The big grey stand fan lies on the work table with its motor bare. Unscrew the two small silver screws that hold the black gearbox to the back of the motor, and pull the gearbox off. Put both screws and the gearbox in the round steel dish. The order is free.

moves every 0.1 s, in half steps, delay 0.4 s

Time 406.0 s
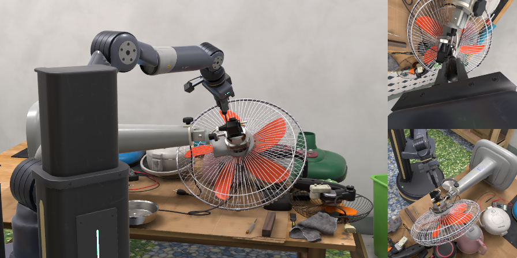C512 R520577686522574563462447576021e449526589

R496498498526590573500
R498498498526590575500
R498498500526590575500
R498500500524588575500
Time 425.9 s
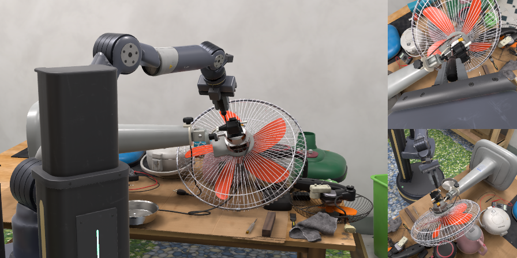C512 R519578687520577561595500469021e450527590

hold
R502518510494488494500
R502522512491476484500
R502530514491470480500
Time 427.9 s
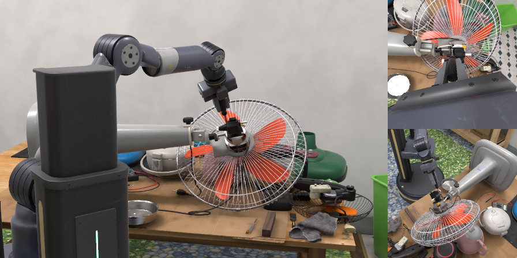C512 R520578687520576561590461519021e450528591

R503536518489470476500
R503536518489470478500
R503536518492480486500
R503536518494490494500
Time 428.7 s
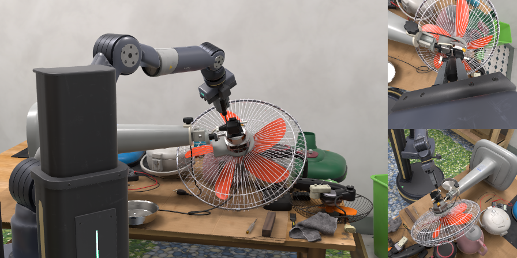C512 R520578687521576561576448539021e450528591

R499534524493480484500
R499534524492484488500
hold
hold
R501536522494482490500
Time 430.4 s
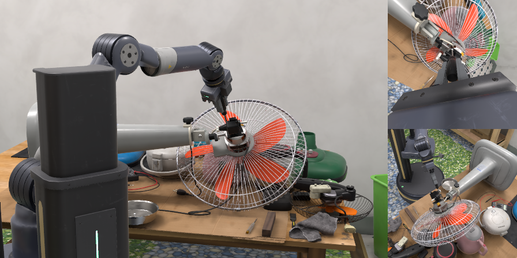C512 R519578687523576561548437561021e450527591

R501536522492478486500
hold
hold
hold
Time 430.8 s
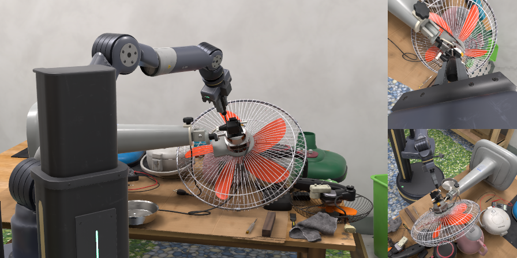C512 R519578688523576561540436565021e450527591

R500524502494500504500
hold
hold
R502518504492498502500
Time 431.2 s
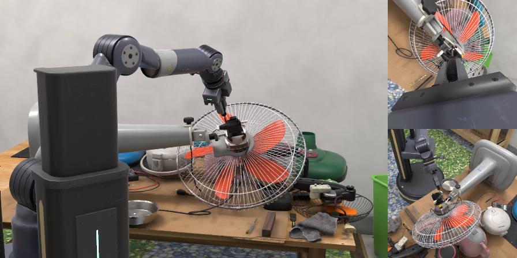C512 R519579690522575563532434567021e450528592

R502512506490498500500
R502506508488498500500
R502500510490496498500
R502498510492496498500
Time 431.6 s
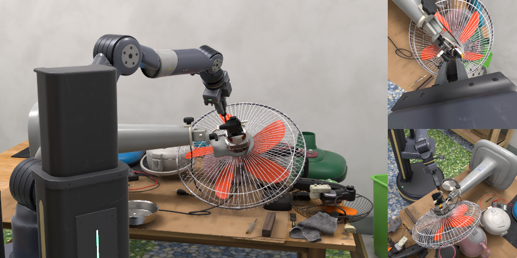C512 R519579690522574563532434567021e450528592

R502490506496502500500
R500488502504518512500
R498488500511538526500
R498494498519562543500
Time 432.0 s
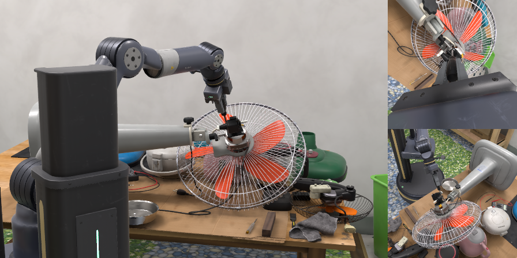C512 R520579692521579558530438573021e452531595

R498498498520578555500
R498498498522584563500
R496500498522586565500
R498498498520586563500
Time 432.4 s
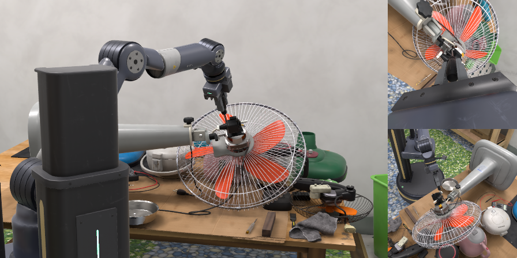C512 R520577692521580557552442562021e452531596

R498498500520580559500
R498500500518576557500
R498500498516570553500
R498498500511544532500
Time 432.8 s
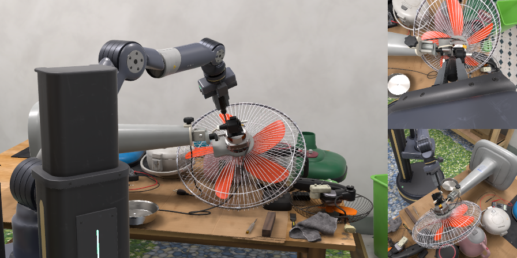C512 R520577692519580557596473505021e452532596

hold
hold
hold
R498500498
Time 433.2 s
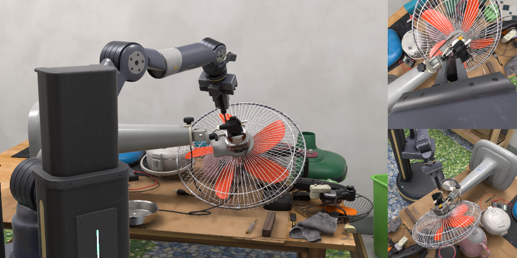C512 R520578692517580557587514454021e453532596

hold
R498498498
hold
hold
hold
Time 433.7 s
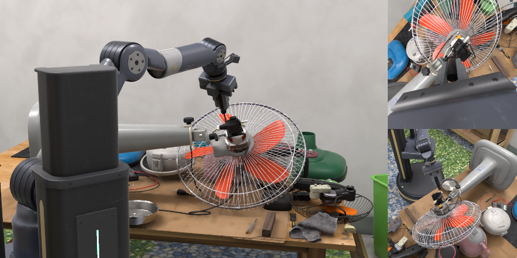C512 R519578692518580557586516451021e453532596

hold
hold
R500498498
R502498498500500498500
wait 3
R500500500
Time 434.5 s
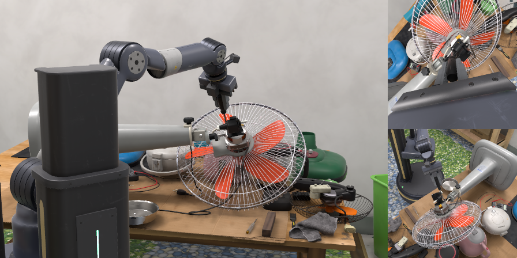C512 R520577692518580557586515451021e453532596

hold
R500498500
hold
hold
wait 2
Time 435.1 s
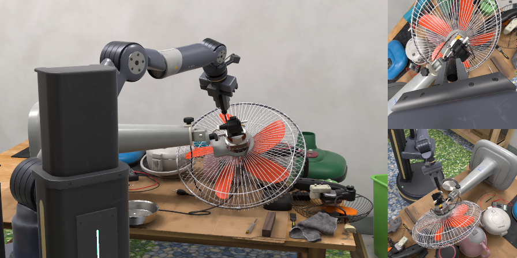C512 R520578692518580557586515451021e453533596

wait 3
R500506504
R500514508
R500516508
hold
hold
R500512506491462474500
R500512506482422445500
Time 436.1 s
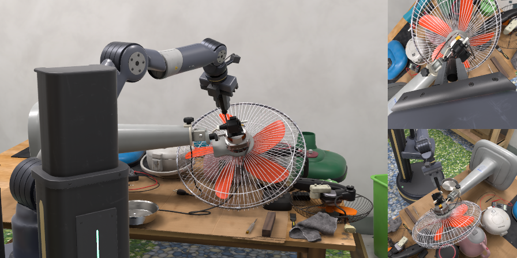C512 R520578692518580557586515451021e453533596

R500510506476408435500
R500510506476408433500
R500512506478406433500
R500512504478406433500
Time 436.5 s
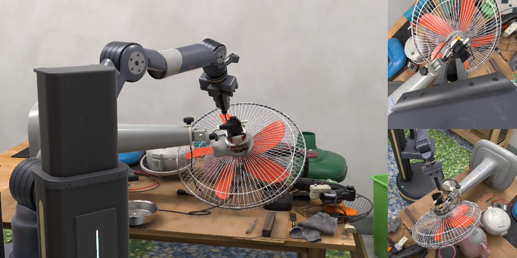C512 R520578692519580558595501468021e453533596

R500512506476406433500
R500512506476406433500
R500512506476406433500
R500512506476406433500
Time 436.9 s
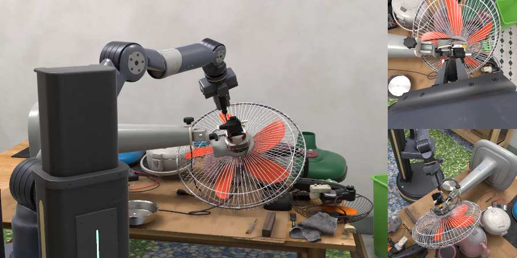C512 R520578692519580557581454537021e453532596

R500512506476406433500
R500512506478408433500
R500512506476406431500
R500512506478412437500
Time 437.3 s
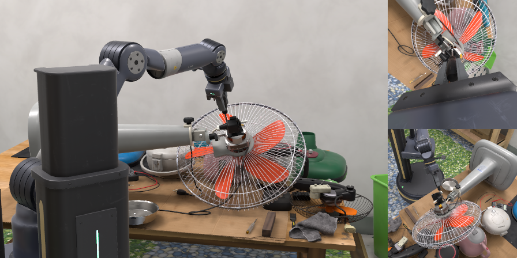C512 R521577692520579558508440579021e453532596

R500512506485442459500
hold
R500512506
hold
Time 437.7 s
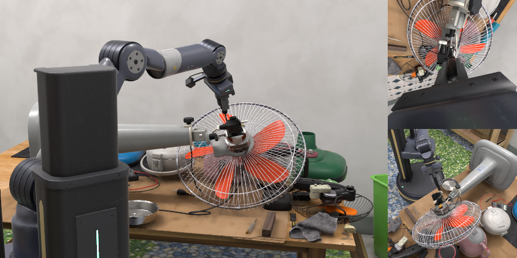C512 R520577692520579559431468566021e453532596

hold
R500510504
R500508504498494494500
R500506504491464474500
R500506504484434451500
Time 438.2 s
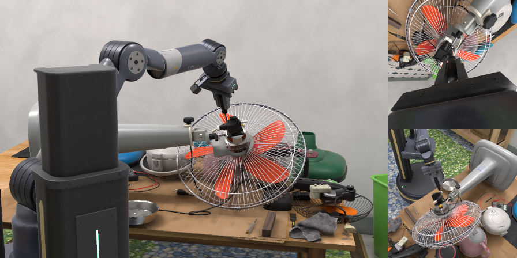C512 R520577692519579559419479554021e453532596

R500506504480420441500
R500506504480416439500
R500506504480414437500
R500508504480414437500
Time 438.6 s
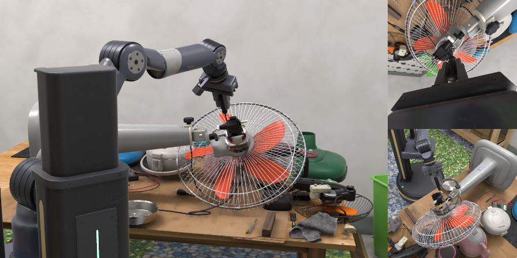C512 R520577692519579559405499532021e453532596

R500506504480418437500
R500506504480416437500
R500508504480416437500
R500508502480414437500
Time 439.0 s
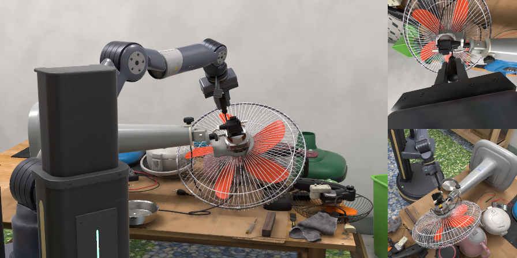C512 R520577693518579559415542470021e453533596

R500508502480414437500
R500506504482416439500
R500506504480416439500
R500506504482420441500
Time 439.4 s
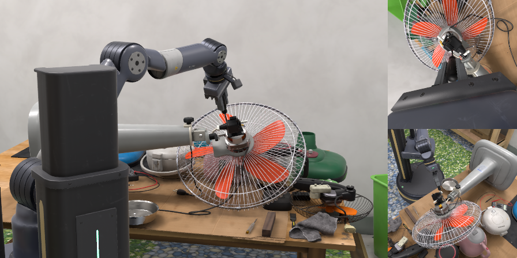C512 R520577692518579558475561425021e453533596

R500506504489450462500
R500506504496482486500
hold
hold
